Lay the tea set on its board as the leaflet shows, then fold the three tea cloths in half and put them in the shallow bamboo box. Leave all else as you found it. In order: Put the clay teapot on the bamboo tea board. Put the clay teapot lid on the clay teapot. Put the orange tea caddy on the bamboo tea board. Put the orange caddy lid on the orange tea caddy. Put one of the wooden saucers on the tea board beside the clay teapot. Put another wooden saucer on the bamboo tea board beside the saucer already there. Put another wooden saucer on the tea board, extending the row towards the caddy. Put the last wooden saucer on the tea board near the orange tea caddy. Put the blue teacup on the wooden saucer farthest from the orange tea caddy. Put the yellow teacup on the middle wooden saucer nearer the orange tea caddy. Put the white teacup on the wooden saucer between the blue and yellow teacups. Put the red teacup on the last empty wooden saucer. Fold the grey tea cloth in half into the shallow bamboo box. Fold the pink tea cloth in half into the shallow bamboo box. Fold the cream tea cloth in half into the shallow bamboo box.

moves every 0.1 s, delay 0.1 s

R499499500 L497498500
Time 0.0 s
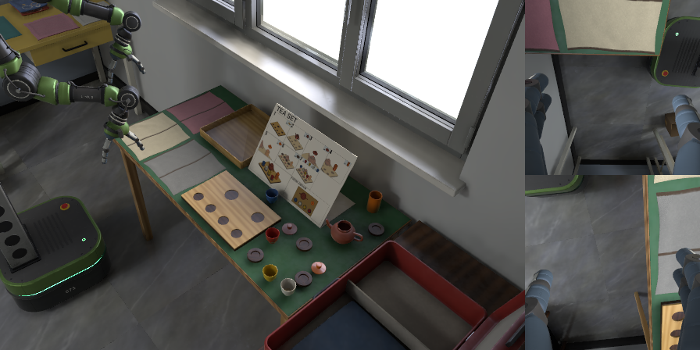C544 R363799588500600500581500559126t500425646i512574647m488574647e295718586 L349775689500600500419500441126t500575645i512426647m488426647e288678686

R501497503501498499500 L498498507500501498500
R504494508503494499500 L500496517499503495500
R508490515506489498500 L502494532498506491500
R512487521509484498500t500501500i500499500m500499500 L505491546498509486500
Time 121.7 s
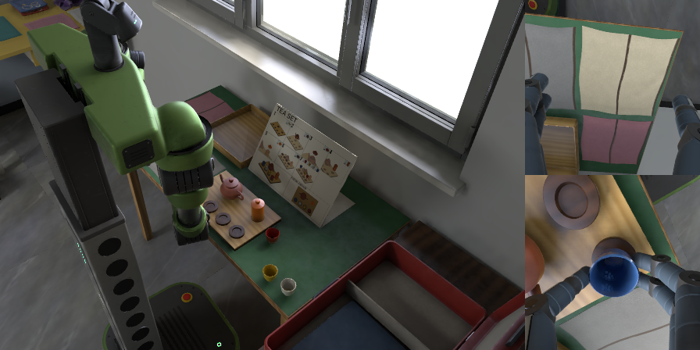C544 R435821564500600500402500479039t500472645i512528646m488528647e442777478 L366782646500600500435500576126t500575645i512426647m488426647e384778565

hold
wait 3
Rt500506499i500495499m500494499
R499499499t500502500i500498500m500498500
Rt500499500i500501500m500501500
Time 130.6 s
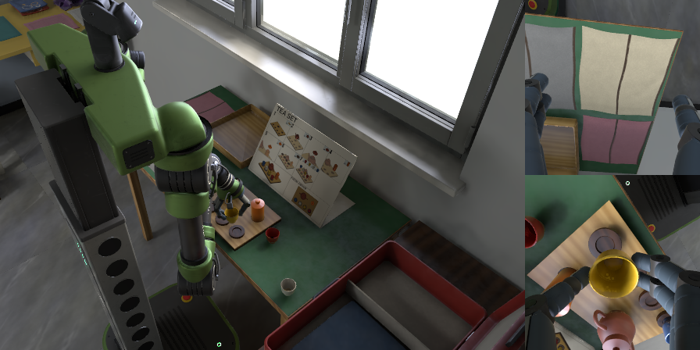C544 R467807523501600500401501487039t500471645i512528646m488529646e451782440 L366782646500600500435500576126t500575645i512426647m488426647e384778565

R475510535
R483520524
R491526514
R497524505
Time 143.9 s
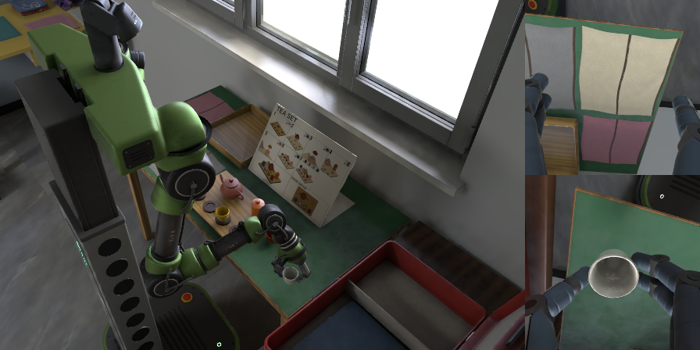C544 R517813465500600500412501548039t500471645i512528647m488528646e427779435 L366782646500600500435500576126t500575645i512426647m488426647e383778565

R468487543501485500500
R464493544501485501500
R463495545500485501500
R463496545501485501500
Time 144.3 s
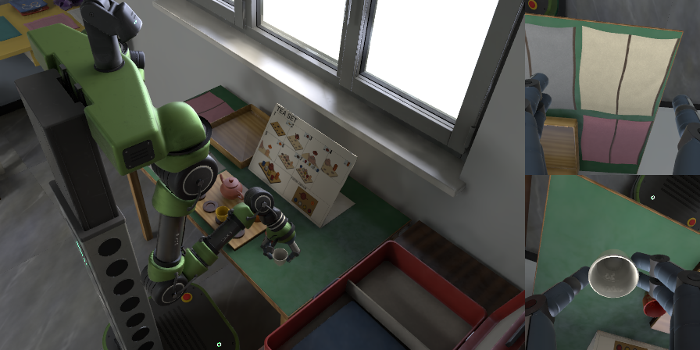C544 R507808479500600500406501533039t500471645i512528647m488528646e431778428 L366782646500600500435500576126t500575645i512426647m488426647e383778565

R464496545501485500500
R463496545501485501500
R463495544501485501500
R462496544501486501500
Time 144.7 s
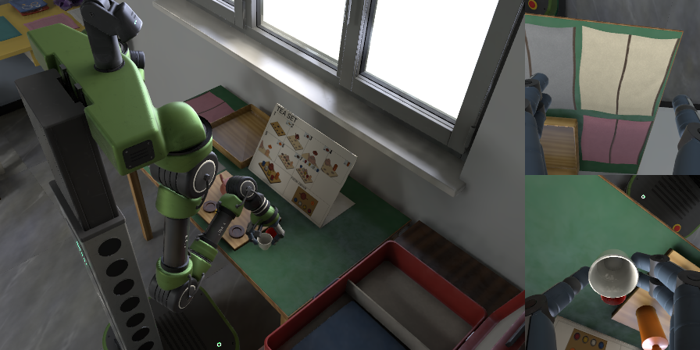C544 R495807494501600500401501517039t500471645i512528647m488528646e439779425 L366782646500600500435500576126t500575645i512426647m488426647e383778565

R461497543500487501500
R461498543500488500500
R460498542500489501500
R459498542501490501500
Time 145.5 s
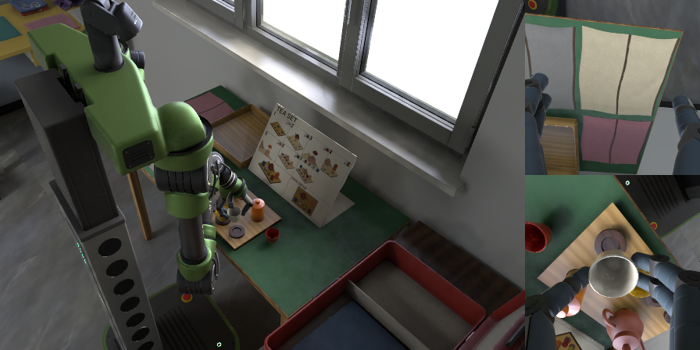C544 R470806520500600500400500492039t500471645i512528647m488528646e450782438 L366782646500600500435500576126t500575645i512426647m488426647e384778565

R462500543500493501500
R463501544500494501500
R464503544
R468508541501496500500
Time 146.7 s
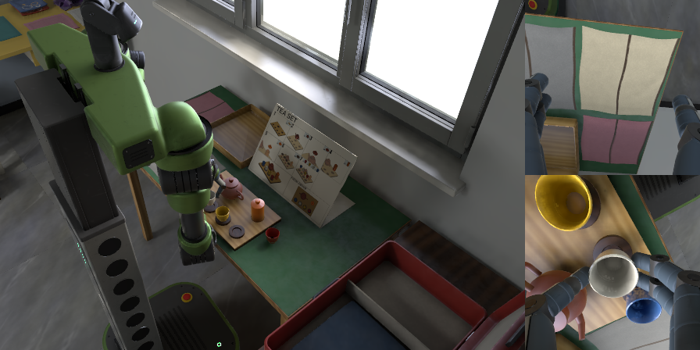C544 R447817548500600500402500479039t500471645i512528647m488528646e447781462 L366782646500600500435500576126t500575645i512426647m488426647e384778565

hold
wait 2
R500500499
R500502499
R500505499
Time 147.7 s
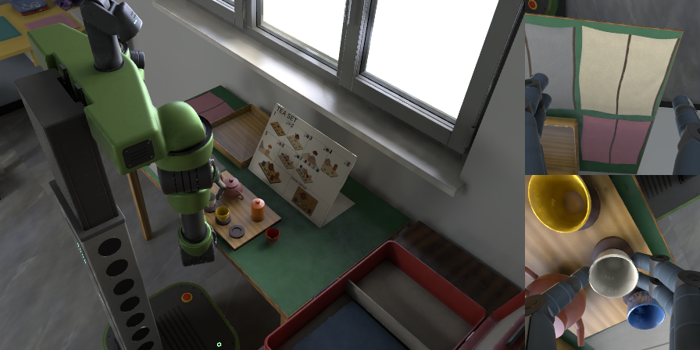C544 R447819548500600500402500479039t500471645i512528647m488528646e447781462 L366782646500600500435500576126t500575645i512426647m488426647e384778565

R500504498
R500503499
R499503499
R499503499
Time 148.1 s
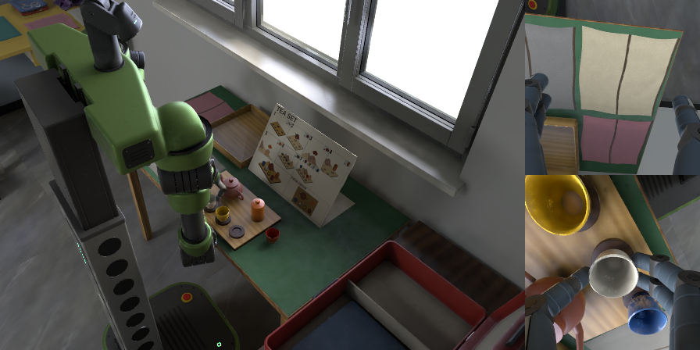C544 R447821548500600500402500479039t500471645i512528647m488528646e448781462 L366782646500600500435500576126t500575645i512426647m488426647e384778565

R499504499
R500503499
R500499499
hold
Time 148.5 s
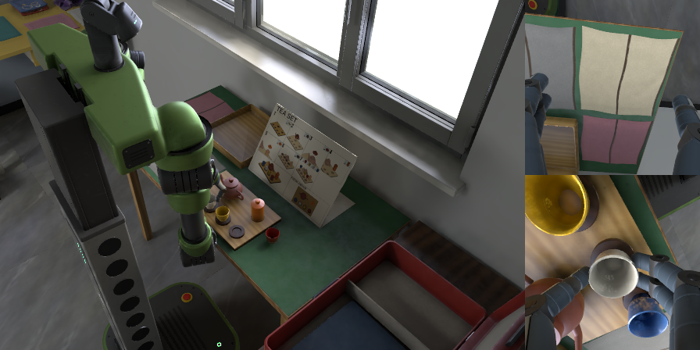C544 R447821548500600500402500479039t500471645i512527647m488528646e448781461 L366782646500600500435500576126t500575645i512426647m488426647e384778565

hold
hold
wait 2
Rt500508499i500493498m500494499
Rt500504500i500497499m500497500
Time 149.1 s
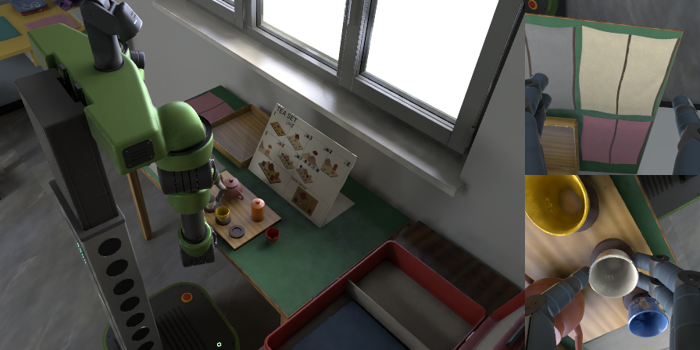C544 R447821548500600500402500479039t500471645i512527647m488528646e448782461 L366782646500600500435500576126t500575645i512426647m488426647e384778565

Rt500500499i500501500m500501500
Rt500499500i500502500m500501500
Rt500497500i500503500m500503500
Rt500496500i500504500m500504500
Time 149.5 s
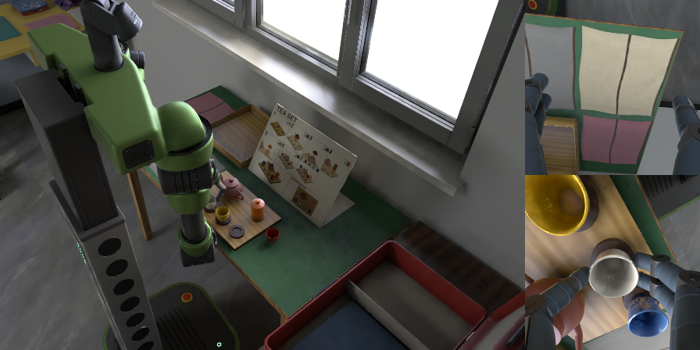C544 R447821548500600500402500479042t500470645i512529647m488529646e448782461 L366782646500600500435500576126t500575645i512426647m488426647e384778565

Rt500491500i500510500m500509500
Rt500491500i500510500m500510500
hold
Rt500496501
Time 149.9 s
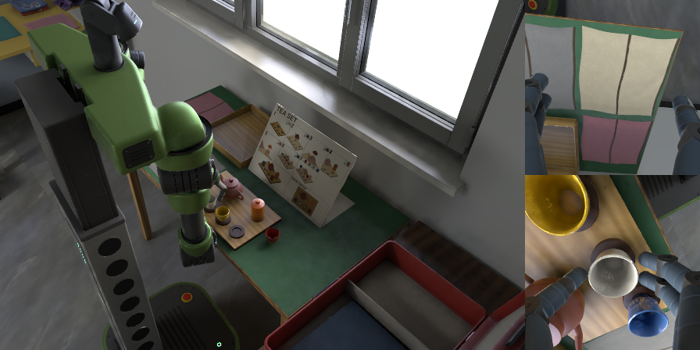C544 R447821548500600500402500479058t500462645i512537647m488537647e448782461 L366782646500600500435500576126t500575645i512426647m488426647e384778565

hold
Rt500499500
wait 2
R500492499
R500484498
R500472498
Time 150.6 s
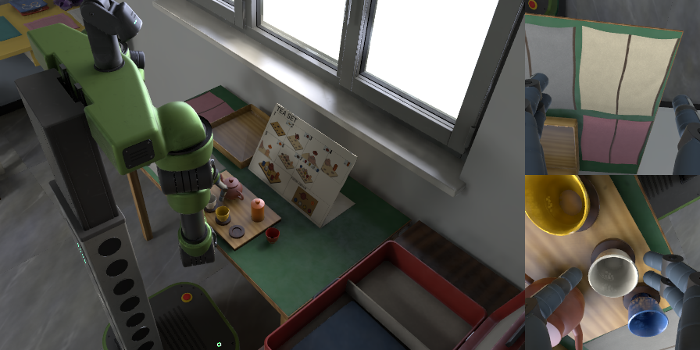C544 R447820548500600500402500479065t500458645i512540647m488541646e448781462 L366782646500600500435500576126t500575645i512426647m488426647e384778565

R501466495
R508465486
R517471475500501500500
R527481463500502501500
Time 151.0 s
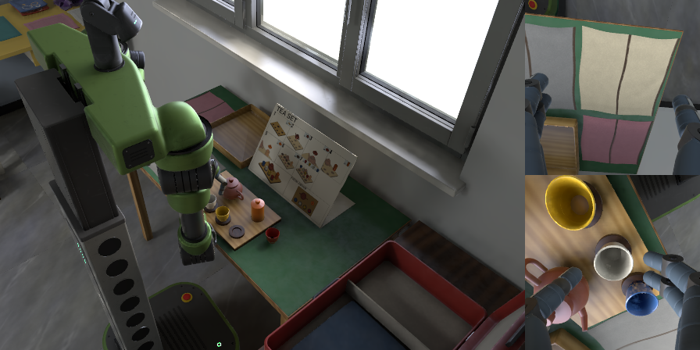C544 R448810546500600500402500479065t500458645i512540647m488541646e448782461 L366782646500600500435500576126t500575645i512426647m488426647e384778565

R534491456500503501500
R537498451500503500500
R539500450499503499500
R540501450499503499500
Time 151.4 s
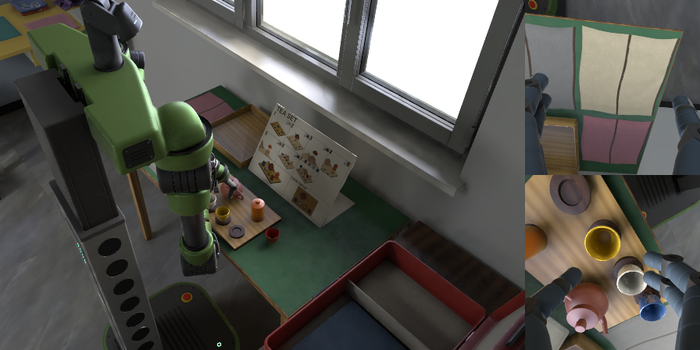C544 R459807533499600501402499482065t500458645i512540647m488541646e451783447 L366782646500600500435500576126t500575645i512426647m488426647e384778565

R541501452499503500500
R546502459500503500500
R552503468500503500500t500499500i500501500m500501500
R558504478500503499500
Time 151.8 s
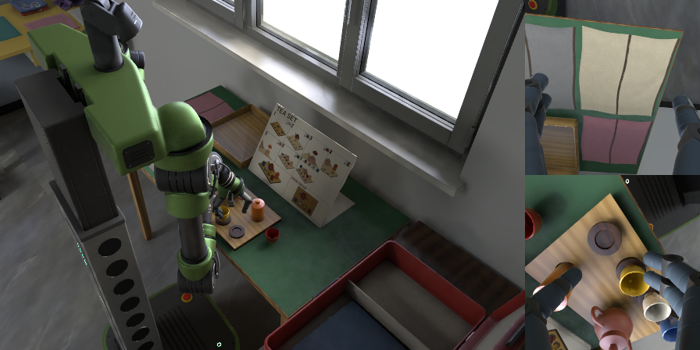C544 R474807518499600500401499485065t500458645i512540647m488541646e449782435 L366782646500600500435500576126t500575645i512426647m488426647e383778565

R561505486
R561507490500502499500i500501500
R558509492500502499500
R547516494
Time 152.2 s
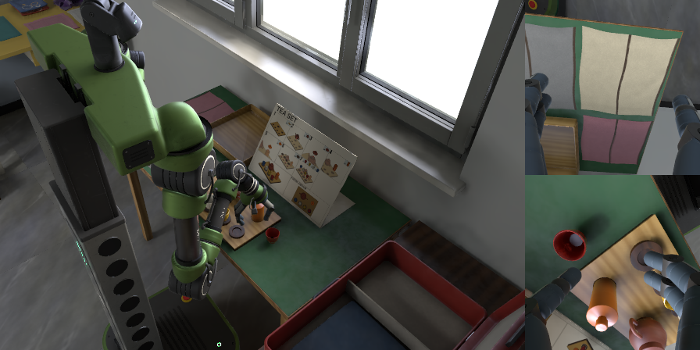C544 R493809514499600500401499488067t500457645i512541647m488541646e446782437 L366782646500600500435500576126t500575645i512426647m488426647e383778565

R534524496
R519530497
R509531498
R503531499
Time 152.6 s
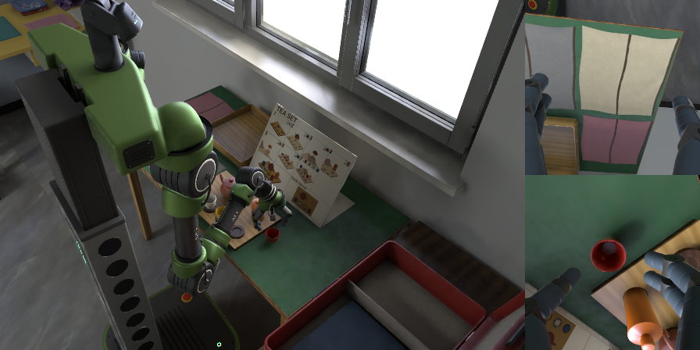C544 R504817513499600500401499489067t500457645i512541647m488541646e445782439 L366782646500600500435500576126t500575645i512426647m488426647e383778565

R500529499
R500523499
R500516499
R500509499
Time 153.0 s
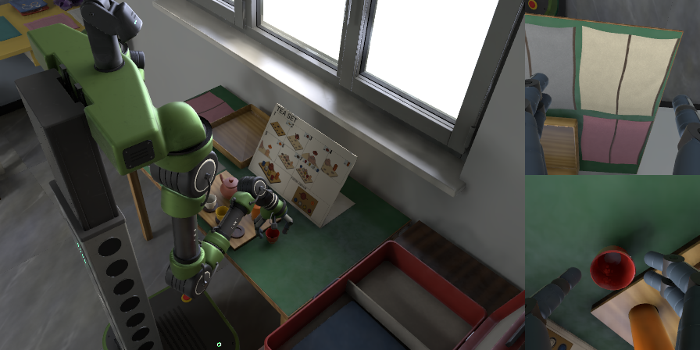C544 R505825513499600500401499489067t500457645i512541647m488541646e444782437 L366782646500600500435500576126t500575645i512426647m488426647e383778565

hold
hold
hold
hold
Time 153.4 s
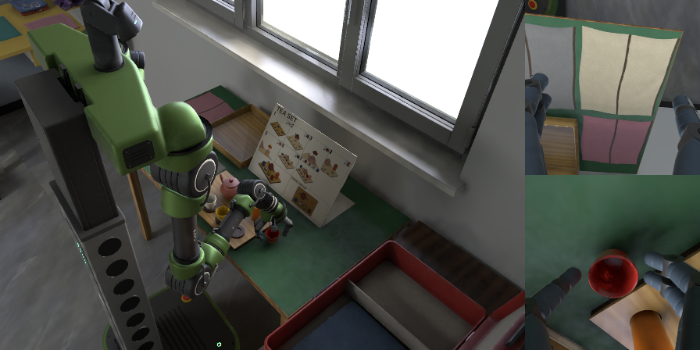C544 R505828513500600500401500489067t500457645i512541647m488541646e444782437 L366782646500600500435500576126t500575645i512426647m488426647e383778565

Rt500509500i500492500m500492500
Rt500512500i500488500m500488500
Rt500512500i500488500m500488500
Rt500512500i500488500m500488500
Rt500503500i500498500m500498500
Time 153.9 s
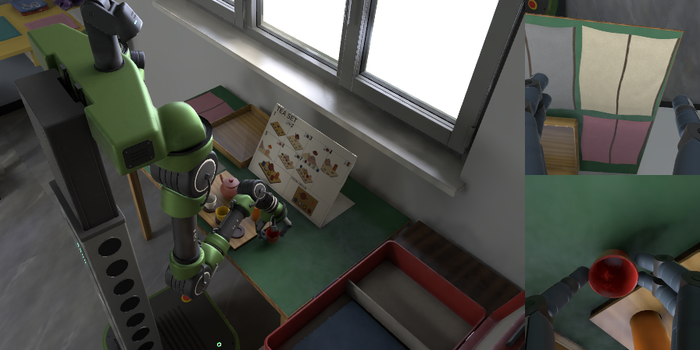C544 R505828513500600500401500489044t500469645i512530647m488530647e444782437 L366782646500600500435500576126t500575645i512426647m488426647e383778565

Rt500505499i500497499m500496499
Rt500508497i500495498m500494498
hold
Rt500509498i500493499m500492499
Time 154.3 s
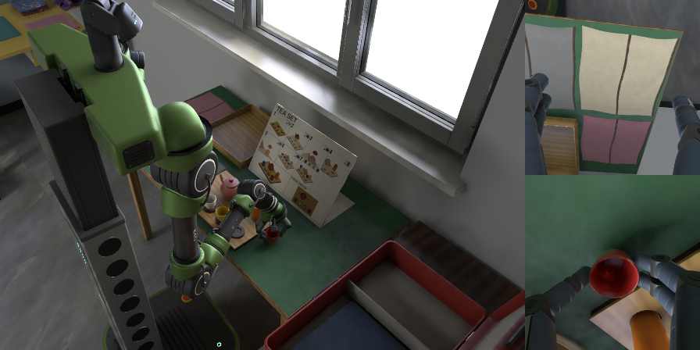C544 R505828513500600500401499489040t500472645i512528646m488529646e444782437 L366782646500600500435500576126t500575645i512426647m488426647e383778565

hold
hold
Rm500492498
hold
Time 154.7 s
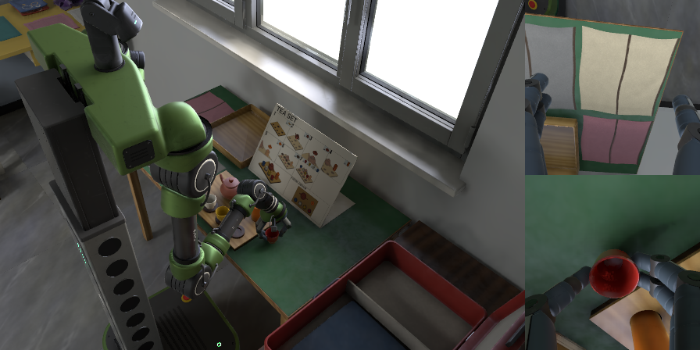C544 R505828513500600500401500489039t500472645i512528647m488529647e444782437 L366782646500600500435500576126t500575645i512426647m488426647e383778565

hold
R499490499
R499479499
R498464499
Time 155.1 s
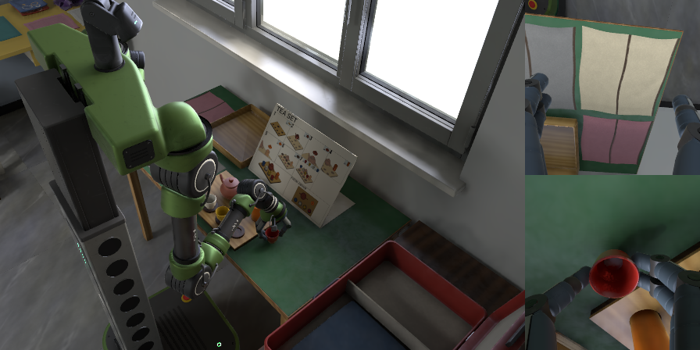C544 R505825513500600500401500489039t500472645i512528647m488529647e444782437 L366782646500600500435500576126t500575645i512426647m488426647e383778565

R495455499
R484455500500499500500
R471461503500498500500
R458474505
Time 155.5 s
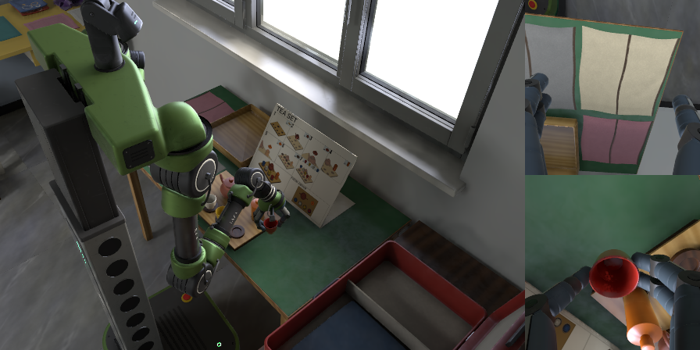C544 R501812513500600500401500488039t500472645i512528647m488529647e445782438 L366782646500600500435500576126t500575645i512426647m488426647e383778565

R451484507500498500500
R448492508500498500500
R448497508
R451503508
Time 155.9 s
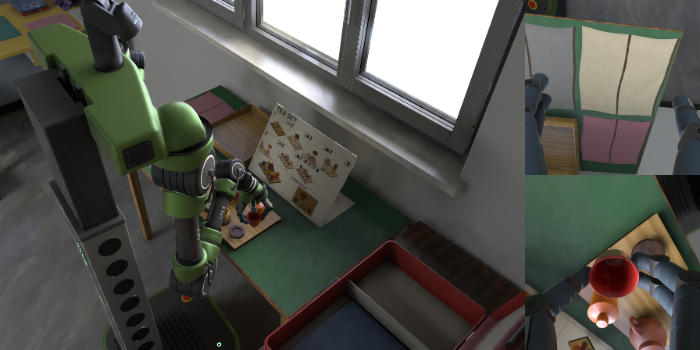C544 R484807516501600500401501486039t500472645i512528647m488529647e447782435 L366782646500600500435500576126t500575645i512426647m488426647e383778565

R458511507500499501500
R471520505
R485525502500499501500
R495523500
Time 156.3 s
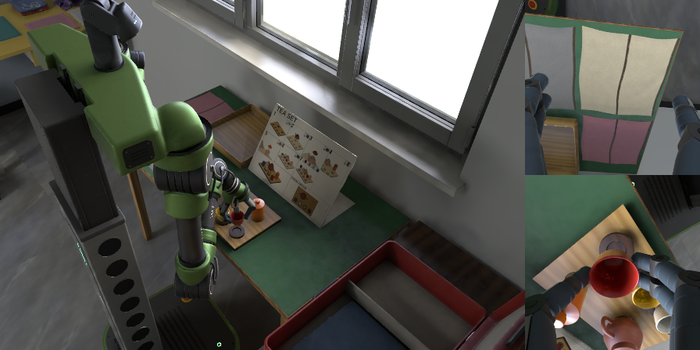C544 R473813518500600500401500485039t500472645i512528647m488529647e449781433 L366782646500600500435500576126t500575645i512426647m488426647e383778565

R499517499
R500510499
hold
hold
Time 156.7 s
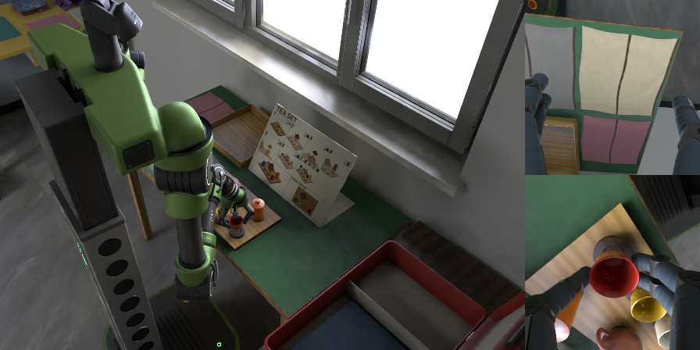C544 R473817518500600500401500485039t500472645i512528647m488529647e449781432 L366782646500600500435500576126t500575645i512426647m488426647e383778565

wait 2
R500500499
R500502499
R500503499
R499504499
R499504499
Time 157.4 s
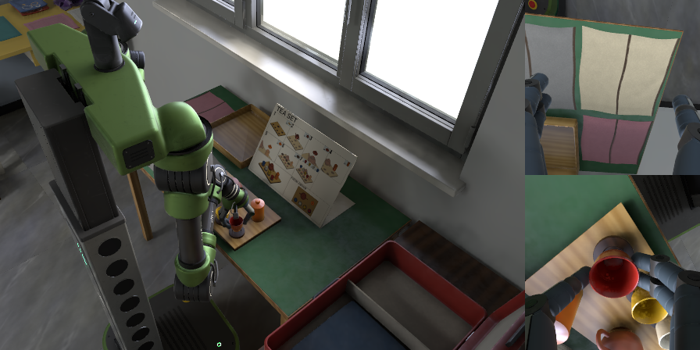C544 R473818518500600500401500485039t500472645i512528647m488529647e449781431 L366782646500600500435500576126t500575645i512426647m488426647e383778565

R499505499
R500505499
R500504499
R500504499
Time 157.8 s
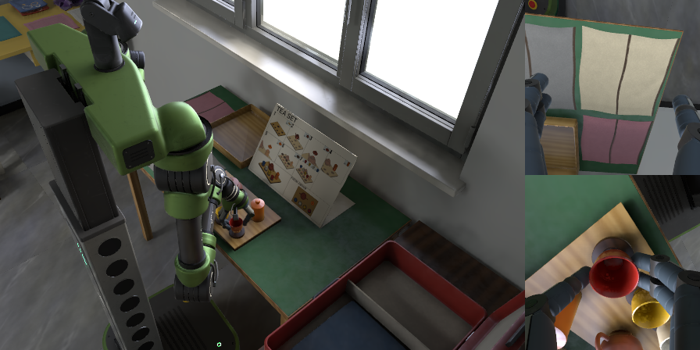C544 R473820518500600500401500485039t500472645i512528647m488529647e449781431 L366782646500600500435500576126t500575645i512426647m488426647e383778565

R500504498
R500504498
R500503498
R500503499
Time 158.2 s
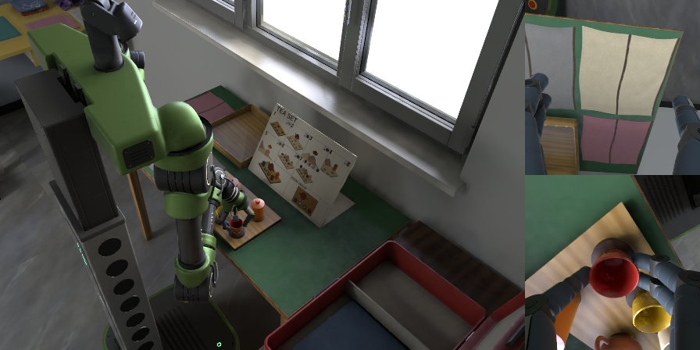C544 R473821518500600500401500485039t500472645i512528647m488529647e449781431 L366782646500600500435500576126t500575645i512426647m488426647e383778565

R500503499
R500503499
R500499499
hold
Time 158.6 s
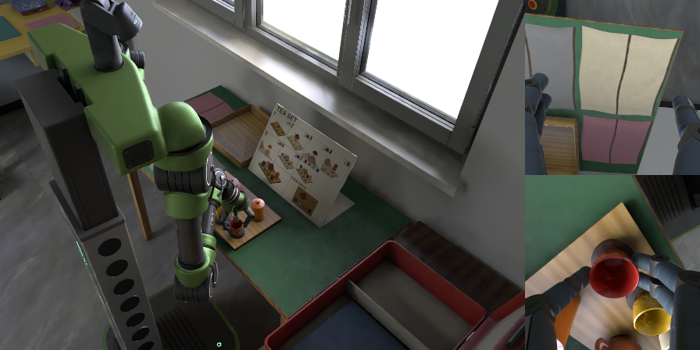C544 R473822518500600500401500485039t500472645i512528647m488529646e449781431 L366782646500600500435500576126t500575645i512426647m488426647e384778565

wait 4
R499500499t500506499i500495499m500494499
Rt500502500i500498500m500498500
Rt500499500i500501500m500501500
Rt500498500i500502500m500502500
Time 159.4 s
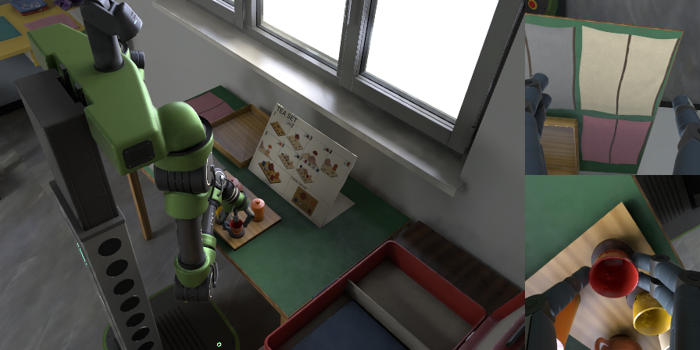C544 R473822518500600500401500485041t500470645i512528647m488529647e449781431 L366782646500600500435500576126t500575645i512426647m488426647e383778565

Rt500497500i500504500m500503500
Rt500496500i500504500m500504500
Rt500490500i500510500m500510500
Rm500508500
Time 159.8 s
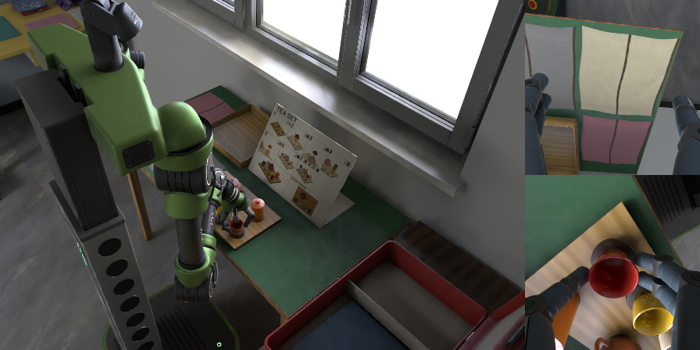C544 R473822518500600500401500485052t500465645i512533647m488534647e449781431 L366782646500600500435500576126t500575645i512426647m488426647e383778565

hold
hold
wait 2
R500492499
R500484499
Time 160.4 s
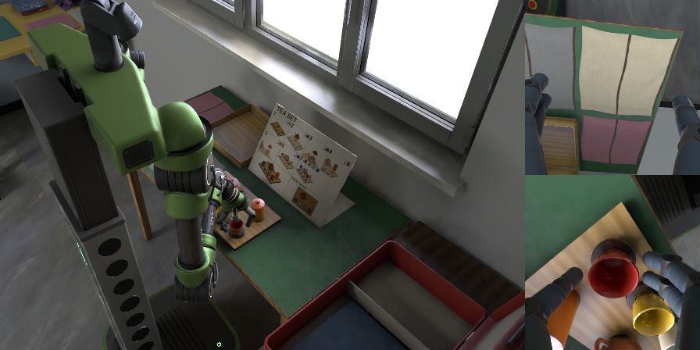C544 R473822518500600500401500485063t500459645i512539647m488539646e449781431 L366782646500600500435500576126t500575645i512426647m488426647e383778565

R500474499
R500467499
R500462499
R500460499
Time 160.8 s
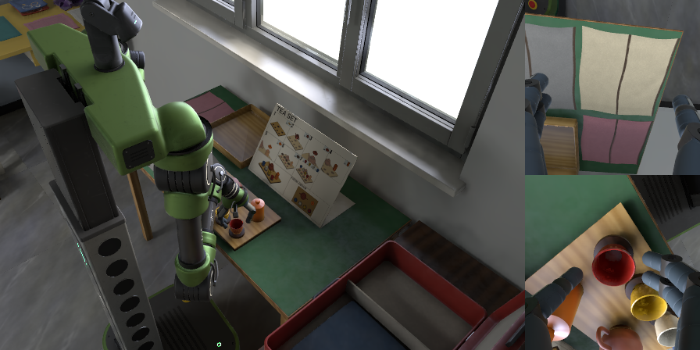C544 R473813518500600500401500485063t500459645i512539647m488539646e449781433 L366782646500600500435500576126t500575645i512426647m488426647e383778565

R499460499
R499462498
R499470499
R500479498
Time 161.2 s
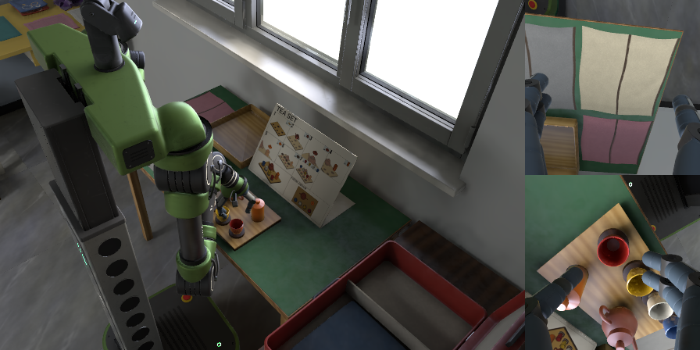C544 R473801518500600500401500485063t500459645i512539647m488540646e450782438 L366782646500600500435500576126t500575645i512426647m488426647e383778565

R500488499
hold
hold
hold
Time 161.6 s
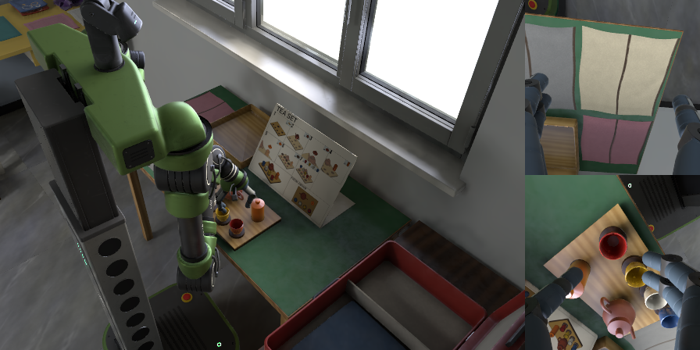C544 R473797518500600500401500485063t500459645i512539647m488540646e450782440 L366782646500600500435500576126t500575645i512426647m488426647e383778565

hold
B499502500
B495507498
B489515496
B482524494
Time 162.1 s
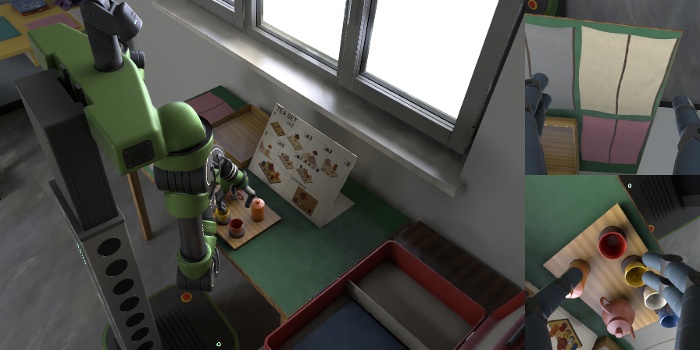C544 R472797518500600500401500485063t500459645i512539647m488540646e447782441 L365781647500600500435500576126t500575645i512426647m488426647e381778566

B476532492
B471539490
B468545488
B464550487
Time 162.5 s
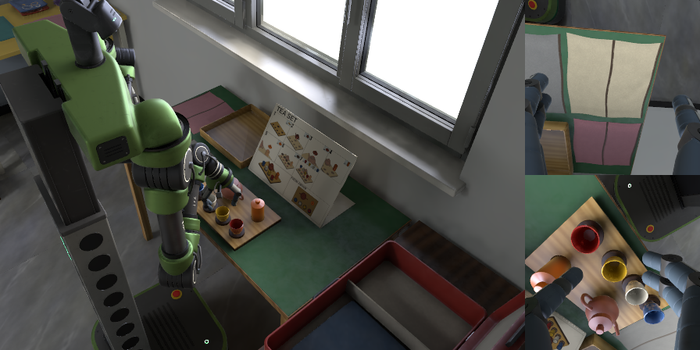C544 R456797522500600500401500487063t500459645i512539647m488540646e427782445 L352781653500600500437500578126t500575645i512426647m488426647e365778573

B461554486
B459556486
B459558485
B458559485
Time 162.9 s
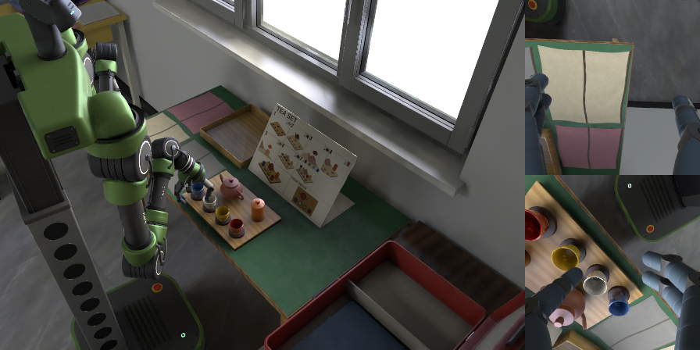C544 R435797528500600500400500491063t500459645i512539647m488540646e407782451 L336782662500600500440500580126t500575645i512426647m488426647e348778580

B458558485
B460555486
B462552486
B465548487
